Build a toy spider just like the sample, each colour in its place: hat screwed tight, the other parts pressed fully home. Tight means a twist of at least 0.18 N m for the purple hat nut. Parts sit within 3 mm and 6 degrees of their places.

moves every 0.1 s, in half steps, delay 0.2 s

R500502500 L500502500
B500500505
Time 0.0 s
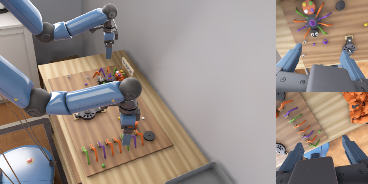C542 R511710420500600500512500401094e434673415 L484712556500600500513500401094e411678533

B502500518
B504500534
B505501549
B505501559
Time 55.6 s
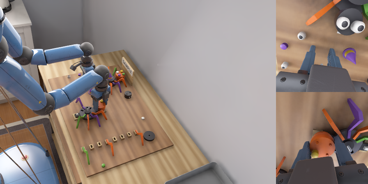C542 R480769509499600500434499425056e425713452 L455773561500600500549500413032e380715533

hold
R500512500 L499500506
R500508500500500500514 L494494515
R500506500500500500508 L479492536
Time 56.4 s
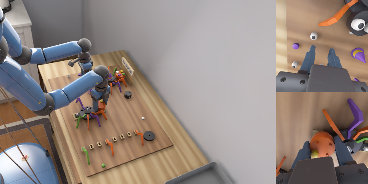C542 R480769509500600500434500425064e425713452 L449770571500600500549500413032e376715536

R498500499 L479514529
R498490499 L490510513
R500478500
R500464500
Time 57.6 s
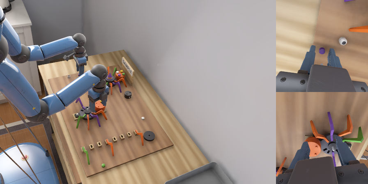C542 R478759494499600500428500430064e419717443 L442773582500600500549500413032e375715538

R481510376500520500500 L500502500
R481510376500520500500
R483510377497518501500
R486512388497516501500
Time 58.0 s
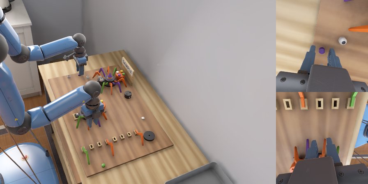C542 R474760467500600501419500442023e405720429 L441773582500600500549500413032e375715538

R489516406498514499500
R492518438498510499500
R496516467
R498512487
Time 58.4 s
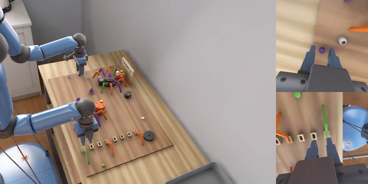C542 R470763441500600501411500453023e392720425 L441773581500600500549500413032e375715538

hold
hold
hold
L500510500
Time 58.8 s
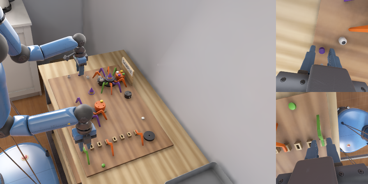C542 R469764438500600500411500454023e392720425 L442773582500600500550500413032e375715538

L501518498
L501520498
R501502498500502500500 L502518501
hold
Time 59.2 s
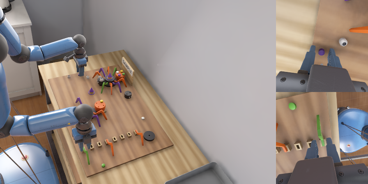C542 R469764438500600500411500454023e392720425 L442775581500600500550500413032e375715538

R500502500
L498502499500500500468
hold
L500504500
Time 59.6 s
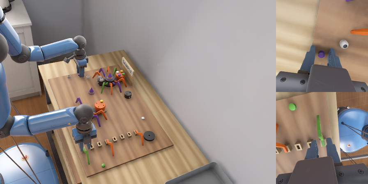C542 R470764438500600500411500455023e392720425 L442777581500600500549500413032e375715538

hold
hold
hold
hold
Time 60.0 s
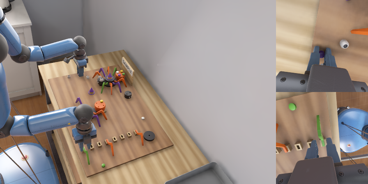C542 R470764438500600500411500455023e392720425 L442777581500600500549500413015e375715538

hold
L508478482
L518456460
L533446434
L545446410
L551462395
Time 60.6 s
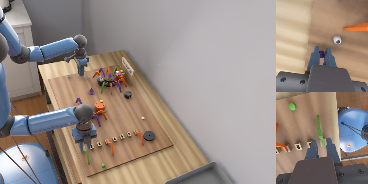C542 R470764438500600500411500455023e392720425 L445770575500600500550500413015e375716535

L554478390
L556488389
L555494388
L556494387
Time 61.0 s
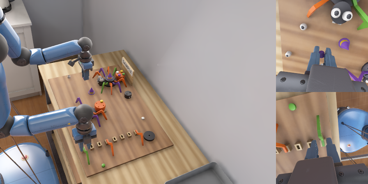C542 R470764438500600500411500455023e392720425 L456762552500600501549501413015e381715530

L556496387
L557496388
L555496391
L548500405
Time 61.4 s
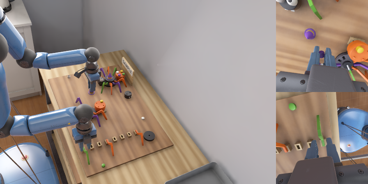C542 R470764438500600500411500455023e392720425 L467760530500600501550501413015e388712525

L538506422
L523512451
L510514478
L504510493
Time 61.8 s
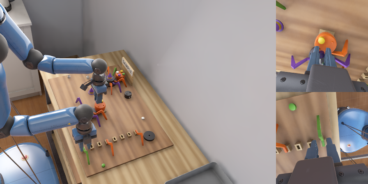C542 R470764438500600500411500455023e392720425 L478760507499600501549501413015e399706516

hold
hold
hold
R501518498 L501506503
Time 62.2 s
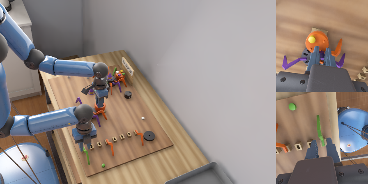C542 R470764438500600500411500455023e392720425 L479762506500600500549500413015e400705516

R502532497 L501508503500498500500
R501534498 L501512503
R500530500498500499477 L502516501
R500520500 L500518500
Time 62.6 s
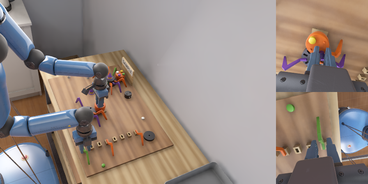C542 R470769438500600500411500455023e392720425 L479763506500600500550500413015e400705516

L500514500
L500514500
hold
hold
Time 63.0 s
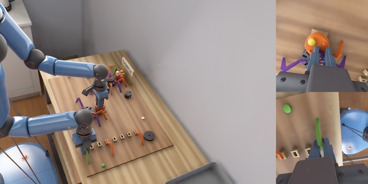C542 R470772438500600500411500455007e391719425 L479764506500600500550500414015e400705516

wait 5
R503504499
hold
hold
L499510502
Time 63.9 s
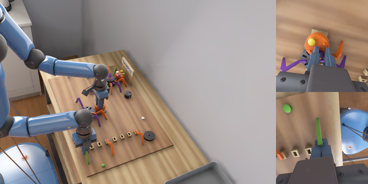C542 R470772438500600500411500455006e391719425 L479764506500600500550500414015e400705516

L499506502500500500515
L500506500500500500507
L500504500
hold
hold
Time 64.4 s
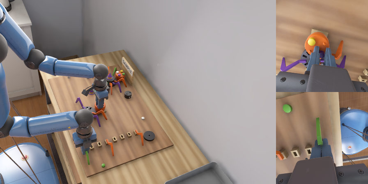C542 R470772438500600499411500455006e391720425 L479764506500600500550500414015e400705516

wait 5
R503502499
R503490499 L502494501
R502474501500498500500 L502486501
R500462507500492500500 L498480503500502500500
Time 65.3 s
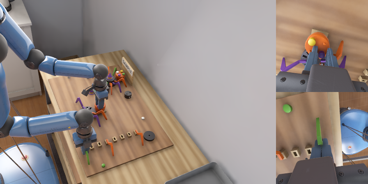C542 R470771438500600499411500455006e391719425 L479765506500600500550500414022e400705516

R499460522500480500500 L494478510500504500500
R500466553500456500500 L485482535500510500500
R498470584500430500500 L476490562500518500500
R498472607502410501500 L465494589499528502500
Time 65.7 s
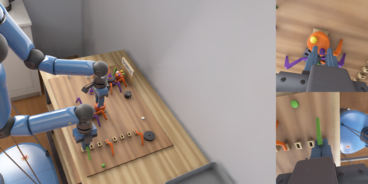C542 R470764440500600500414500448006e393720425 L479760507500600500549500413022e399706517

R498474621502398501500 L459496608499534502500
R499476626502392501500 L455496615502536501500
R499478626502392501500 L454496617502536501500
R497482625503392499500 L454494617500536500500
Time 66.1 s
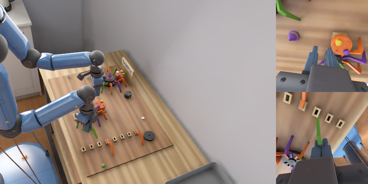C542 R470757462501600499464500407006e401720427 L472758526500600499531499405022e392710524

R498488628504392498500 L455494615500534500500
R499496626501392498500 L455496610502534501500
R498508621499396502500 L459496603502532501500
R498534600498414503500 L471496578503524499500
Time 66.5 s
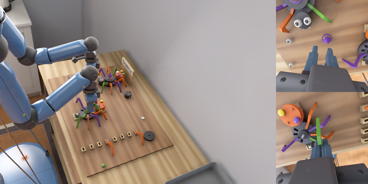C542 R469752494501600501554500416006e415717442 L460756555500600499500499400022e384713533

R498560575499434502500 L481498549503516499500
R499568541503462499500 L492500523
R501562514503484499500
R501540503
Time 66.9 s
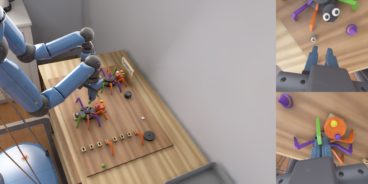C542 R469761514500600499592500461006e420714452 L454755570500600500484500401022e383713537

L499502497500500500500
hold
hold
hold
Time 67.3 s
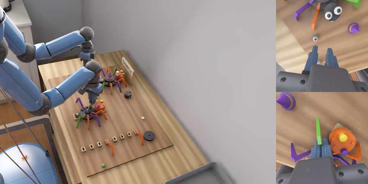C542 R469768515500600500593500464006e420714452 L454754570500600500484500401022e383713537

hold
R498502499
hold
hold
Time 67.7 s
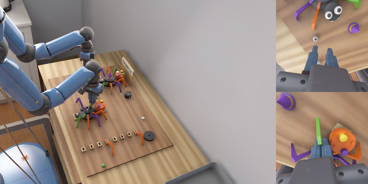C542 R469768515500600500593500464006e420714452 L454755570500600500484500401022e383713537

hold
R499506497
R500510496
R499516497502500501500
R500520500
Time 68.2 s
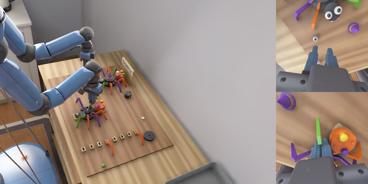C542 R469768515500600500593500464006e420714452 L454755570500600500484500401022e383713537

R500518500
R498516499
R500510500
hold
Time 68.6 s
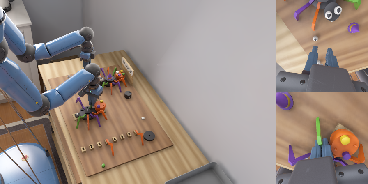C542 R469771514500600501593501464006e420714451 L454755570500600500484500401022e383713537

hold
L502504501
R500506500500500500514
R500506500500500500507
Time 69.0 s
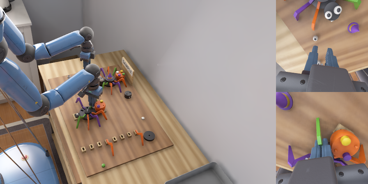C542 R469772514500600501593500464006e420714451 L454754570500600500484500401022e383713537

R500504500
hold
hold
hold
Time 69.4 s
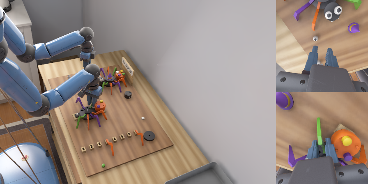C542 R468772514499600501593501464020e420715451 L454755570500600500484500401022e383713537

R500498500
R500486500
R500474500
R500460500
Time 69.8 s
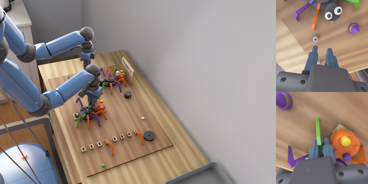C542 R469772514500600501593501464013e420715451 L454755570500600500484500401022e383713537

R500450496500504500500
R508462482500520500500
R517480462500540500500
R529494434500568500500
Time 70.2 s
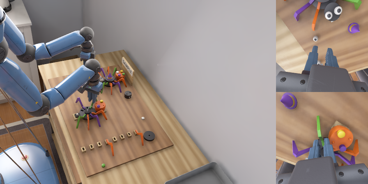C542 R469761513500600501592500461013e420715450 L454755570500600500484500401022e383713537

R539500412500592500510
R544502399499606502500
R546504395497612501500
R546506395497612501500
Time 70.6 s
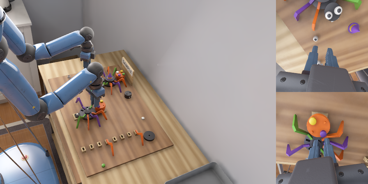C542 R475760500500600501564501423013e419716444 L454755570500600500484500401022e383713537

R547506393498612499500
R547508393498612499500
R546512395500610500500
R543514405500602500500
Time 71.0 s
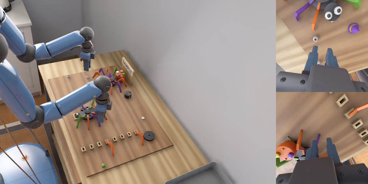C542 R487760473500600500471500404023e418718435 L454755570500600500484500401022e383713537

R537516420498586499500
R525516448498558499500
R513514473498530499500
R506508490498512499500
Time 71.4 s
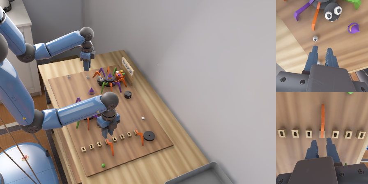C542 R494763455500600501418500442023e419718432 L454755570500600500484500401022e383713537

R501504498
hold
hold
R501518498
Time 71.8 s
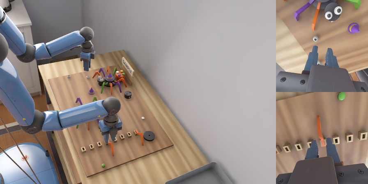C542 R496764452500600500411500455023e420718432 L454755570500600500484500401022e383713537

R501534498
R498534499
R498528499
R500518500500500500500
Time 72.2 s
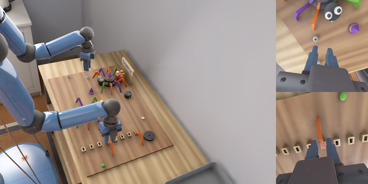C542 R496768451500600500411500455023e419718431 L454755570500600500484500401022e383713537

hold
hold
R500502500500500500477
hold
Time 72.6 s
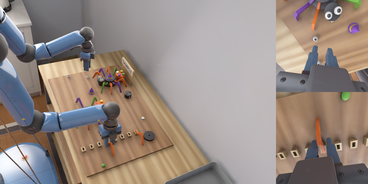C542 R496772451500600500411500455023e419718431 L454755570500600500484500401022e383713537

hold
hold
hold
hold
hold
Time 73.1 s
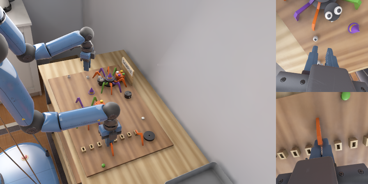C542 R496772451500600500411500455006e419718431 L454755570500600500484500401022e383713537

hold
R500482500 L518502492499500497536
R499464502500496500500 L542502483499500490500
R491458511500478500500 L573502468497500482500
R481460521499456502500 L598502457495500476500
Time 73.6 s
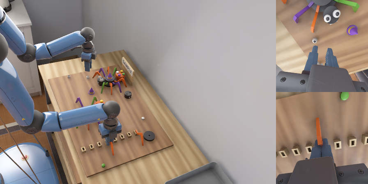C542 R496767452500600500411500454006e419718431 L459755568504600500484500401022e385712537

R469470533499428502500 L613502452495500472500
R462480545500404500500 L619502449495500469500
R458484550500392500500 L622500448496500467500
R456484553502388501500 L622502448496500467500
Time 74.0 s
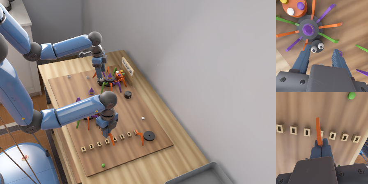C542 R491760457500600499439500421006e418718432 L479755559520598496484500401058e391709536

R456482553501388503500 L619512449495500469500
R454484552499388502500 L613522452496500470500
R454486552500386500500 L592538460496500475500
R456488553502386501500 L564548472497500482500
